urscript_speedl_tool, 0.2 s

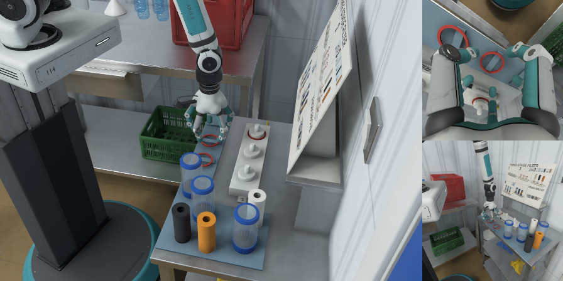R -8 747 932, 0 100 0, 57 0 82, 86, tips 0 -51 147, 49 -16 146, 30 41 146, -30 41 147, -48 -16 146. Base. Camera 807, 0 65 76, 100 1 0

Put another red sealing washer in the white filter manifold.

speedl(in_tool([0.003, -0.001, 0.026, 0.00, 0.00, 0.00]), a=5)
rq_move(116)
set_thumb([0.000, 0.000, 0.000])
set_index([0.000, 0.000, 0.000])
set_middle([0.000, 0.000, 0.000])
set_ring([0.000, 0.000, 0.000])
set_little([0.000, 0.000, 0.000])
set_base([0.000, 0.000, 0.00])
